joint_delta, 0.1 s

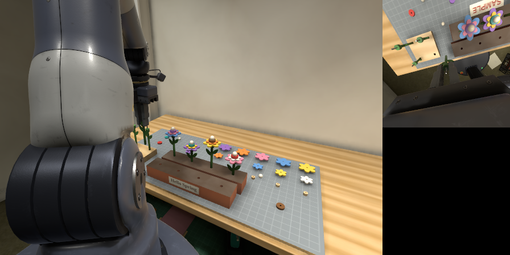R joints -36 27 94 1 59 36, 391 246 195, 0 1 -100, 0 -100 -1, 15. Torso joints 542. Base. Camera -31 -192 421, 79 47 -39, 50 -86 -1

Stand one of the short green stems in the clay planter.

R552463538497504449494 B500500500
